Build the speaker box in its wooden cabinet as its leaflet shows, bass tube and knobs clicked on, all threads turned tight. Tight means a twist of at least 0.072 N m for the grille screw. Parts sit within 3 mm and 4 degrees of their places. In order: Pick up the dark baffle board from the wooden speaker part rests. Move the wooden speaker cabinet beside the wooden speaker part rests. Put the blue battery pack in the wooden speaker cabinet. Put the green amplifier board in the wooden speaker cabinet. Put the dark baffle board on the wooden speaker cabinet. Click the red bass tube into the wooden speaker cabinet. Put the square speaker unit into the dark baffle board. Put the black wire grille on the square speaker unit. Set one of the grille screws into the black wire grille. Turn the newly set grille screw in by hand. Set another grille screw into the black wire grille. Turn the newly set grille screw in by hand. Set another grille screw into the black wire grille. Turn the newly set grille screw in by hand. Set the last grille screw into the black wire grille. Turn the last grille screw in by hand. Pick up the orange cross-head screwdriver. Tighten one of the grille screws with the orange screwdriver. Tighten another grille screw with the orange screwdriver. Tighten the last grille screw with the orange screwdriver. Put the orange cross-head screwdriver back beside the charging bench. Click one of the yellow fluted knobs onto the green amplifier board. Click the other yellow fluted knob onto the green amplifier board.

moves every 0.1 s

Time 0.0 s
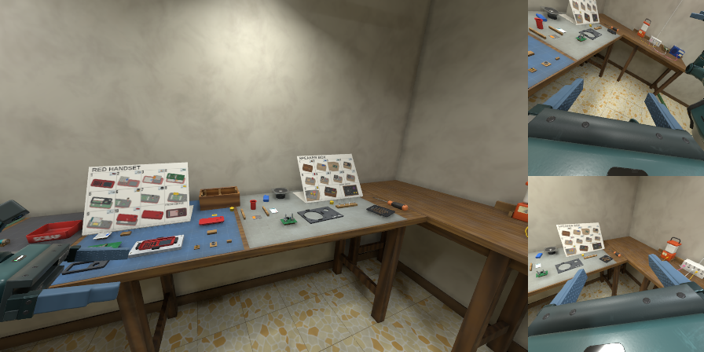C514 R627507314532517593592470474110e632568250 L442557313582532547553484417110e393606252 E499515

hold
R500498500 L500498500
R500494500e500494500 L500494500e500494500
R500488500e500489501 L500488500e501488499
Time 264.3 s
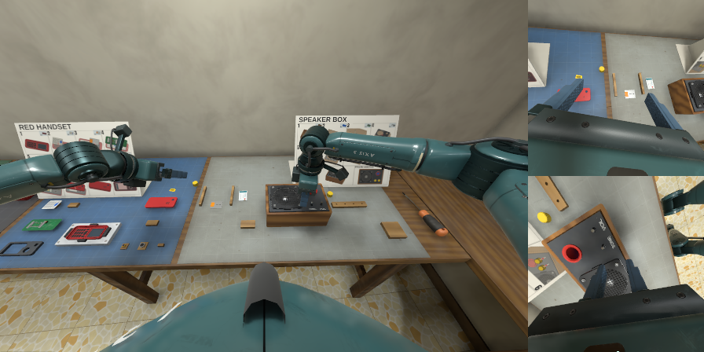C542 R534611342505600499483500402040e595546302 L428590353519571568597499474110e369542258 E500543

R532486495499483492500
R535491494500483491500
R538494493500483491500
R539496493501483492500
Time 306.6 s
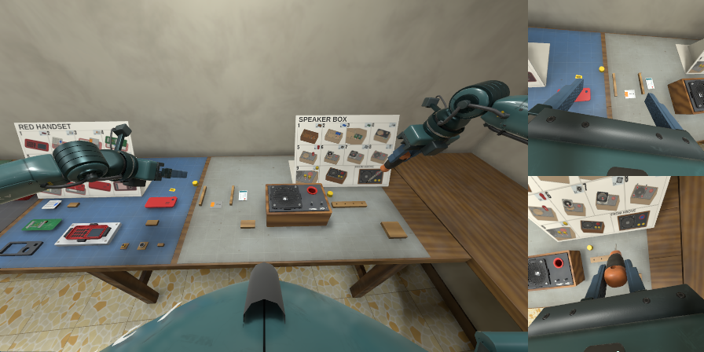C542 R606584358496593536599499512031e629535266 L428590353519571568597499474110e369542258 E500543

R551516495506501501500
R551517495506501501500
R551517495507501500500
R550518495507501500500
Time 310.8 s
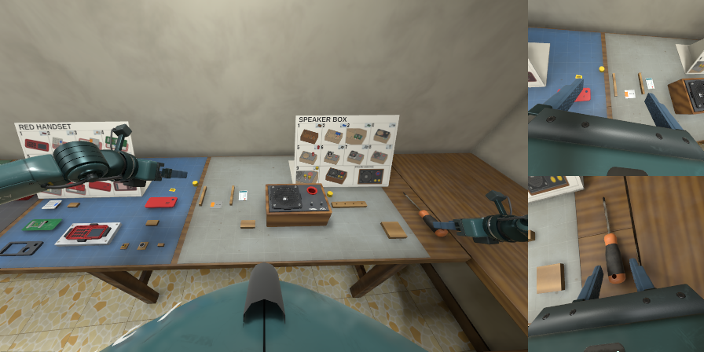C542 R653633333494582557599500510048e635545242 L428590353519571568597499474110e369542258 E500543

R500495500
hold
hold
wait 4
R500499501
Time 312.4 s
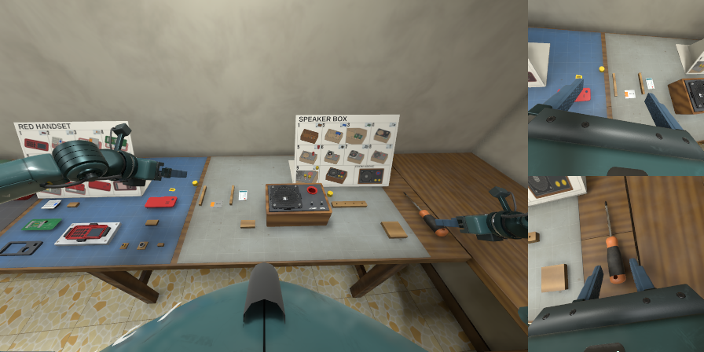C542 R653631333494582557599499511048e635544241 L428590353519571568597499474110e369542258 E500543

Re499502499
R499500501e499502500
R499500501
R499500501e499501500
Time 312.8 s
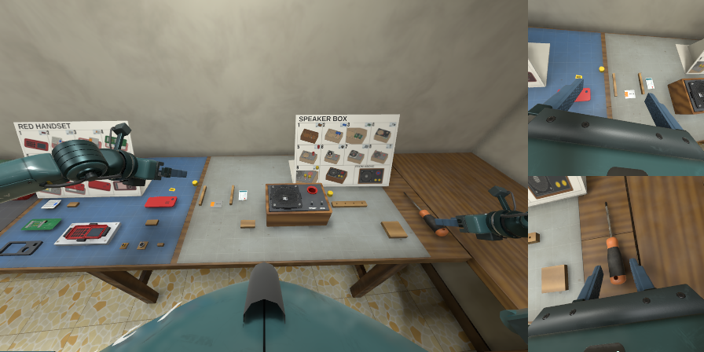C542 R653631333494582557599499511048e635545241 L428590353519571568597499474110e369542258 E500543

R499499501
R499500501500499500500
R499500501
R499500501
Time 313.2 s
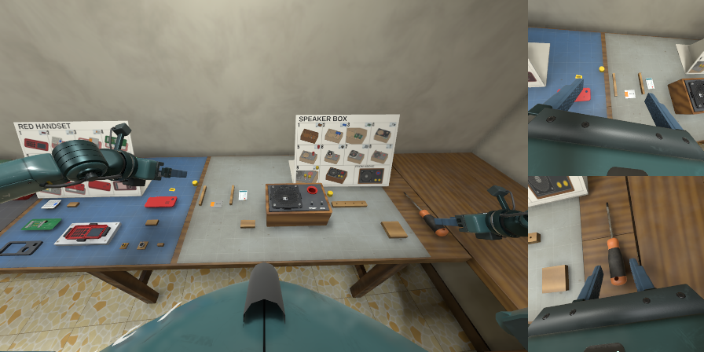C542 R653631334494582557599499512048e635545241 L428590353519571568597499474110e369542258 E500543

hold
R499500501
hold
R499500500
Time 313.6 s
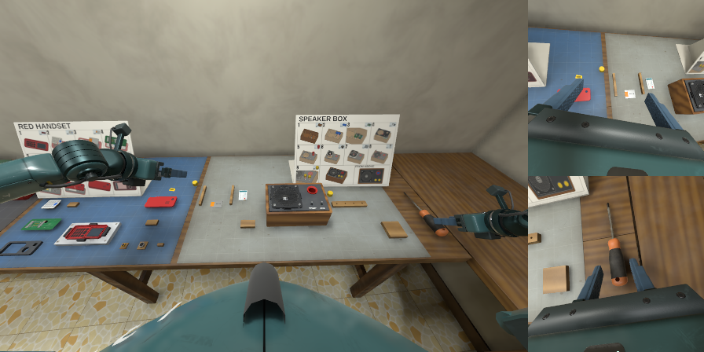C542 R652631334494582557599499512048e635545241 L428590353519571568597499474110e369542258 E500543

hold
hold
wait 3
R500499501500499500500
Re499503499
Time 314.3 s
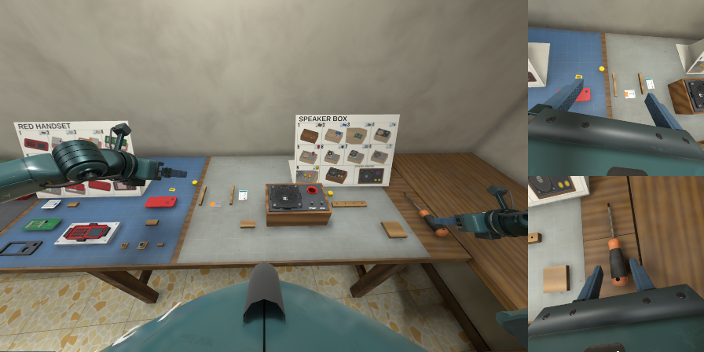C542 R652630334493582557599499512048e635545241 L428590353519571568597499474110e369542258 E500543

hold
R500500500e499502499
R500498502e499502499
R499500501
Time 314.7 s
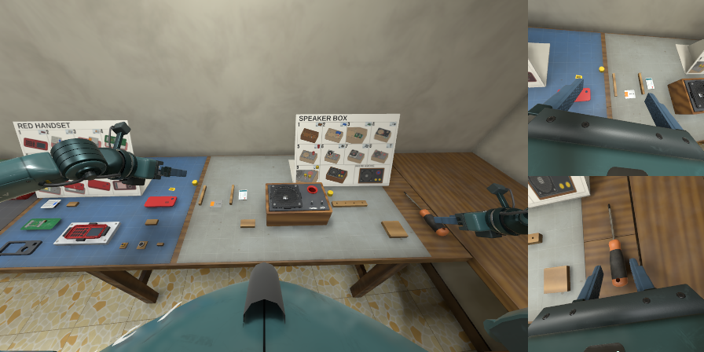C542 R652630334493582557599500512048e635546241 L428589353519571568597499474110e369542258 E500543

hold
R499499501
R499500501
R499500501500499500500
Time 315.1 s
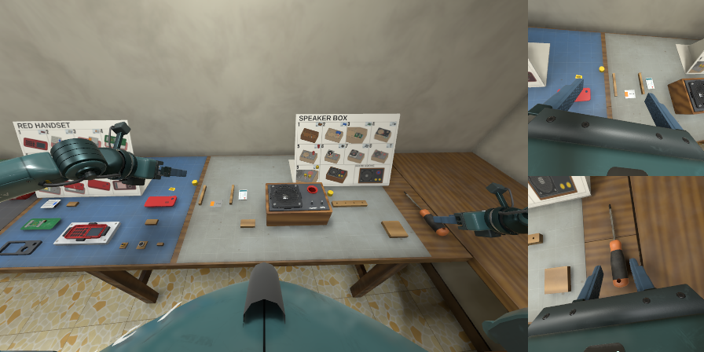C542 R652630334493582557599499513048e635546241 L428589353519571568597499474110e369542258 E500543

R499500501
R499500501
R499500501
R499500501
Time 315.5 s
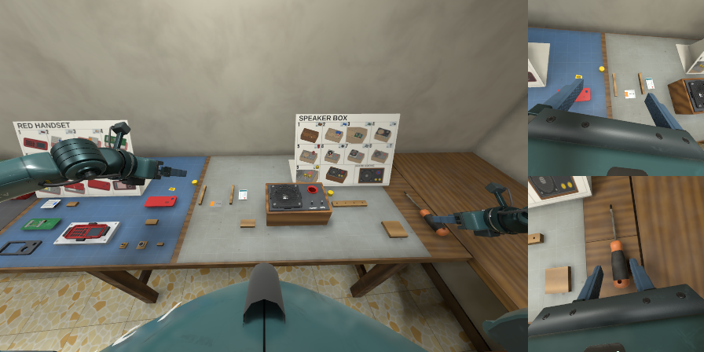C542 R651629335493582557599499513048e635546241 L428589353519571568597499474110e369542258 E500543

hold
R499500500
hold
hold
hold
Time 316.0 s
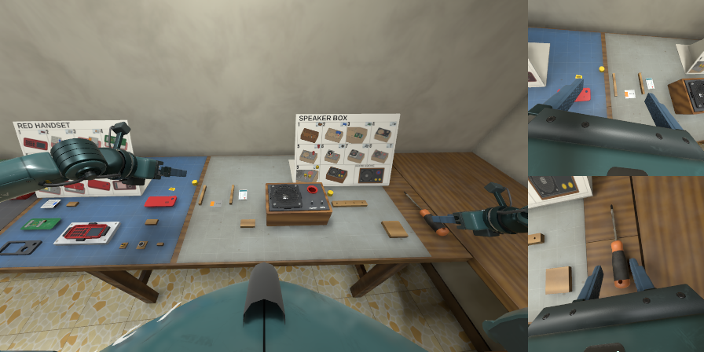C542 R651629335493582557599499513048e635546241 L428589353519571568597499474110e369542258 E500543

R489489504501497500486
R476479509502494500500
R462480515502493501500
R453487518501493501500
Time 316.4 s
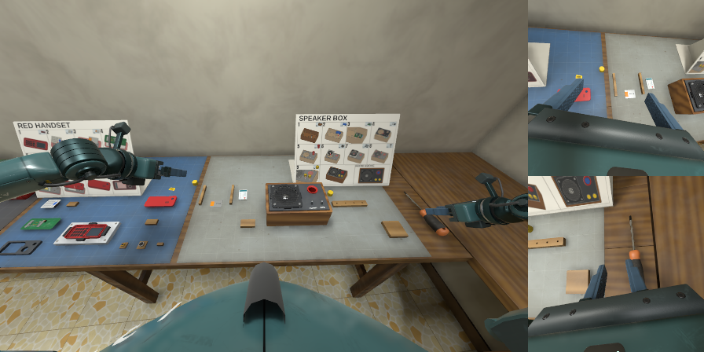C542 R639623340488581558598500521034e635544240 L428589353519571568597499474110e369542258 E500543

R448494520501493501500
R448497520501493501500
R447500520501493501500
R448502520502493501500
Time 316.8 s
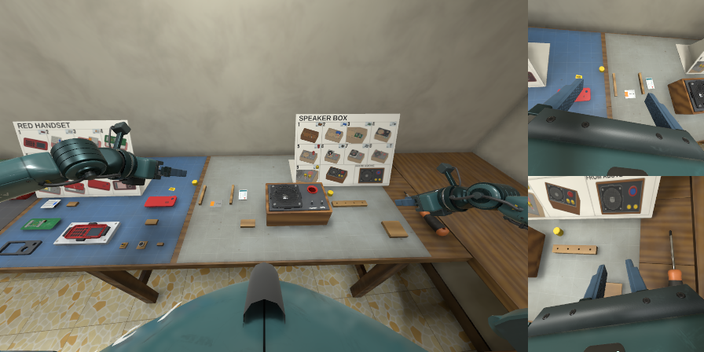C542 R617621348482580558595500531034e634549245 L428589353519571568597499474110e369542258 E500543

R448503520502493501500
R448504520501493501500
R448506520501493501500
R449507520501494501500e488517527
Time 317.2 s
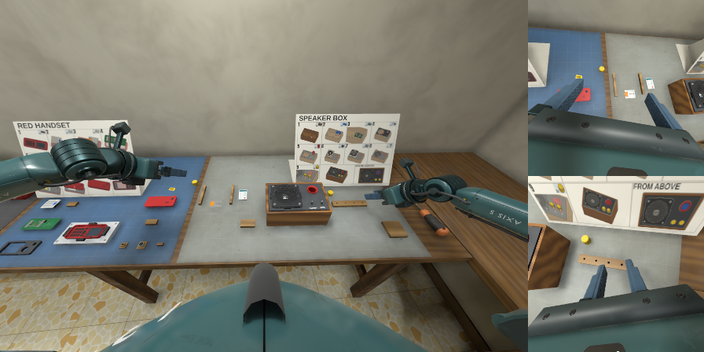C542 R595623357475578557591500540034e631557254 L428589353519571568597499474110e369542258 E500543

R450509520501494501500
R452510520502493500500
R460513516502493500500
R471512512501494501500
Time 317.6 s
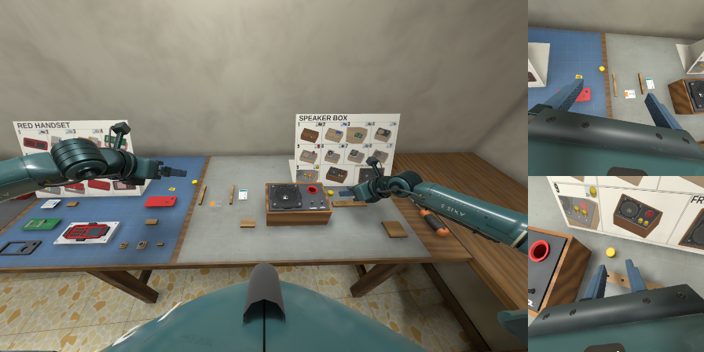C542 R576628365469577556587499549034e624565266 L428589353519571568597499474110e369542258 E500543

R485508507
hold
hold
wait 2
R497505505
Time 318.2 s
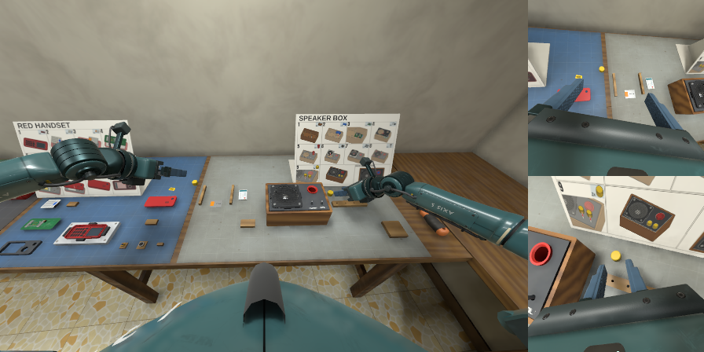C542 R574629366468576556586500550034e622567268 L428589353519571568597499474110e369542258 E500543

R494511511
R493514513
R494515512
R494514511
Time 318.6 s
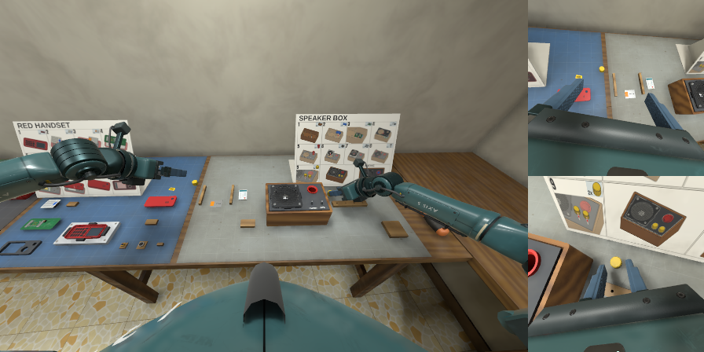C542 R571634371467577555586500551034e618571273 L428589353519571568597499474110e369542258 E500543

R494513509
R496509506
hold
R500500500
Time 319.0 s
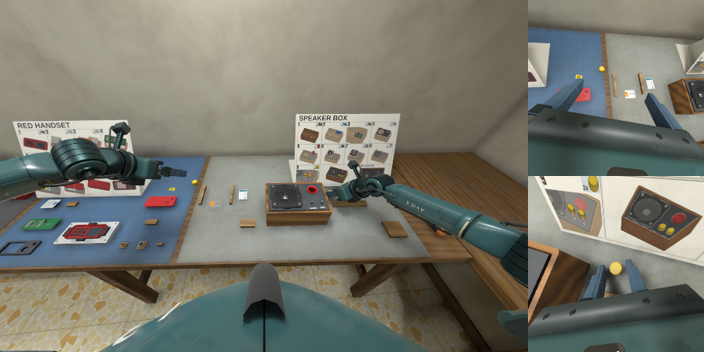C542 R569638373467577555586500551034e615573276 L428589353519571568597499474110e369542258 E500543

hold
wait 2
R500500500500499500466
hold
R500500500500500500500
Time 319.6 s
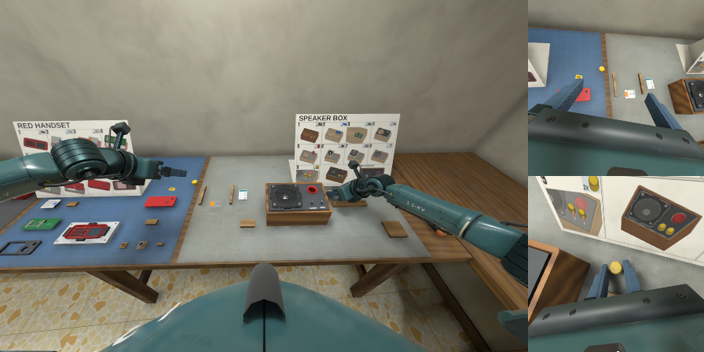C542 R569638373467577555586500551022e615573275 L428589353519571568597499474110e369542258 E500543

hold
hold
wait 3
R500484500
R499467498500499500500
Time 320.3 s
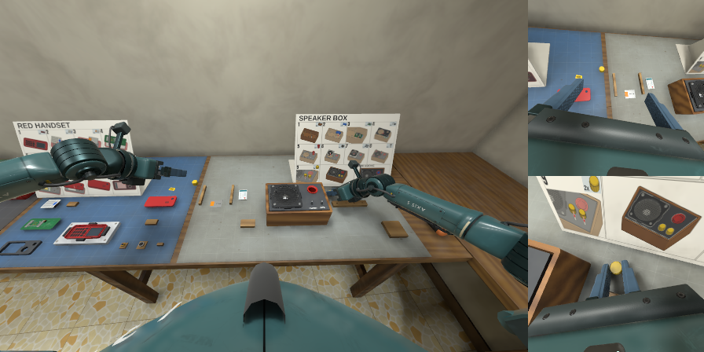C542 R569636373467577555586500551021e615572275 L428589353519571568597499474110e369542258 E500543

R497455492500497500500
R495453484500495500500
R492453476500493501500
R489458468499492501500
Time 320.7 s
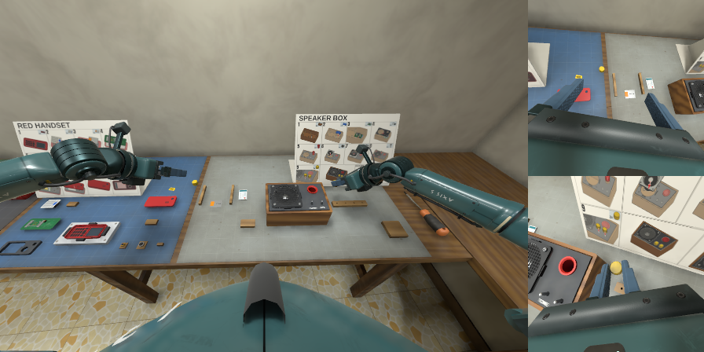C542 R568616367464576554583500556021e622564270 L428589353519571568597499474110e369542258 E500543

R488465461499492500500
R486472456500491500500
R485484452500489500500
R485496452499489501500
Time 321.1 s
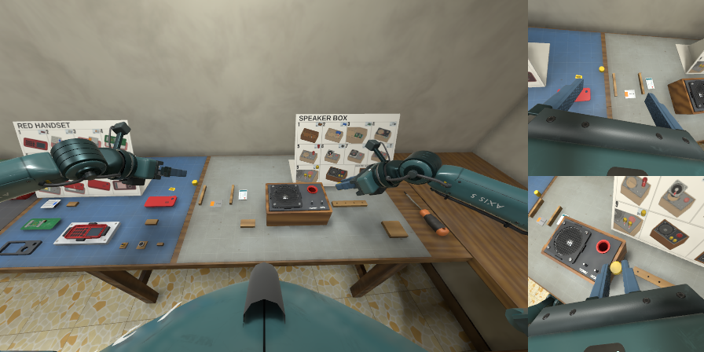C542 R562604349458576549575499566021e629556260 L428589353519571568597499474110e369542258 E500543

R489510463499491501500
R493519478500493500500
R497516490500496500500
hold
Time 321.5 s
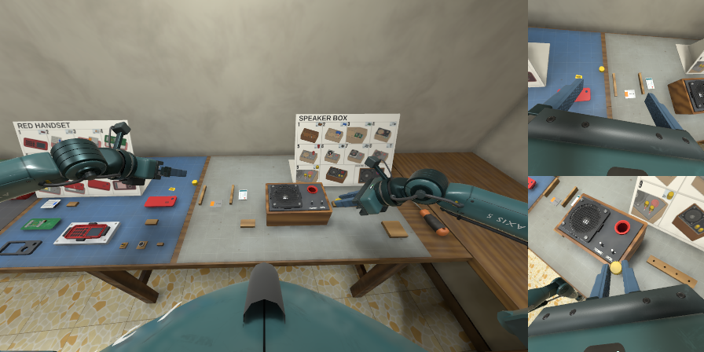C542 R559609338453576544568500574021e631555255 L428589353519571568597499474110e369542258 E500543

hold
hold
R489504508e495505513
R479507516
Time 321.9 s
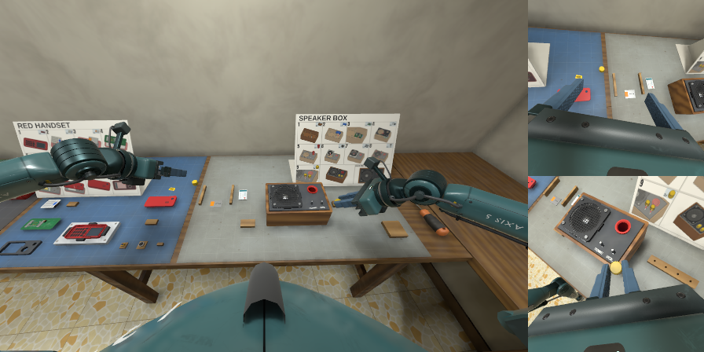C542 R557610339452576543567500574021e631556257 L428589353519571568597499474110e369542258 E500543

R477508518
R481507514
R488505508
R496505503
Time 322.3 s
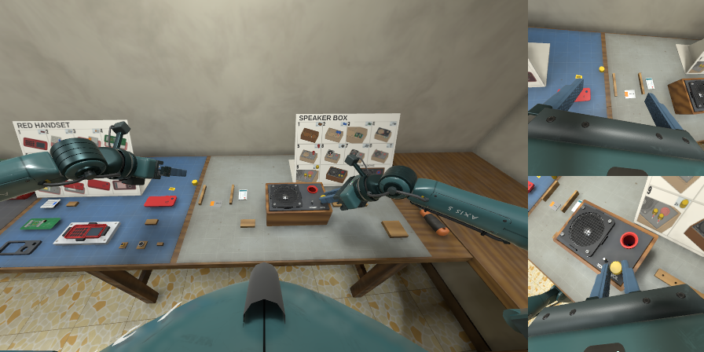C542 R549613345453577544568500574021e626561265 L428589353519571568597499474110e369542258 E500543

R500507501
R501509500
R500507499
hold
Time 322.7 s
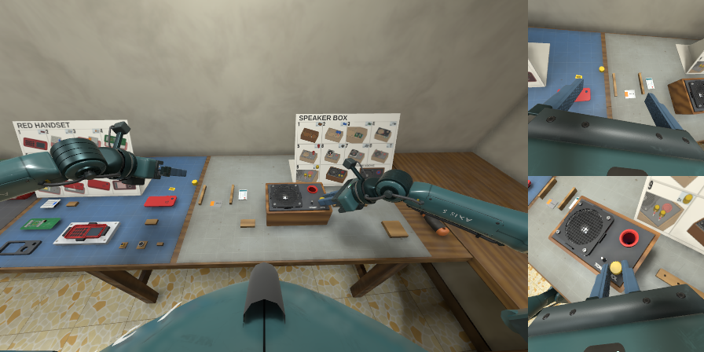C542 R549616345453576544567500574021e626562265 L428589353519571568597499474110e369542258 E500543

hold
hold
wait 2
R500499501
hold
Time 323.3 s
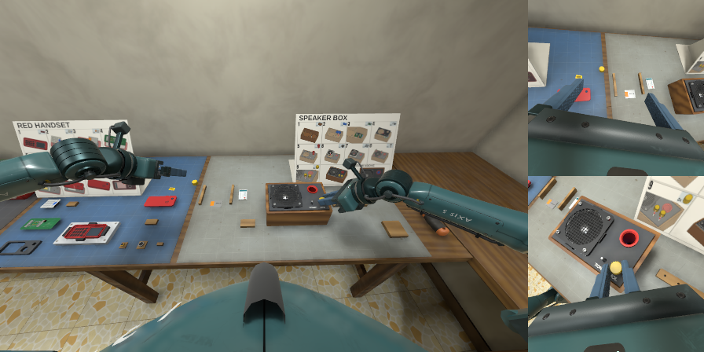C542 R549616345453576544568500574021e626562265 L428589353519571568597499474110e369542258 E500543

hold
hold
R500506500
R501512500
R501516500
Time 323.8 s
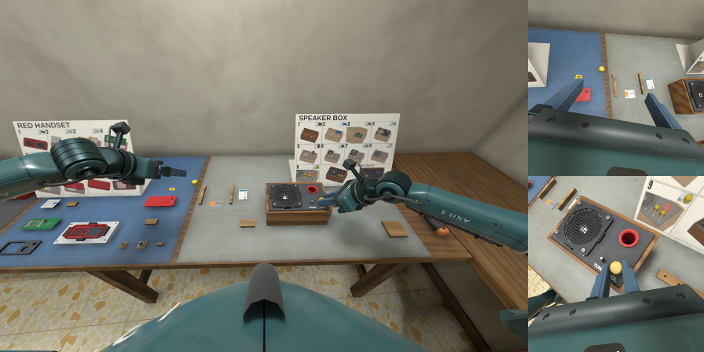C542 R549617346452576544567499574021e626563265 L428589353519571568597499474110e369542258 E500543

R501521499
R501520499
hold
hold
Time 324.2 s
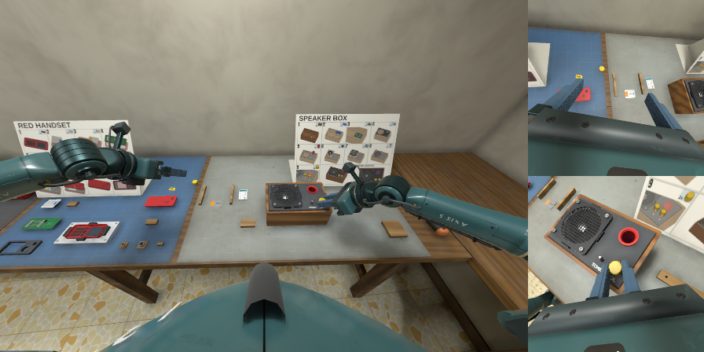C542 R549619346451575546568499574021e626564265 L428589353519571568597499474110e369542259 E500543

R501508498
R501501498
R501495499
R501490499
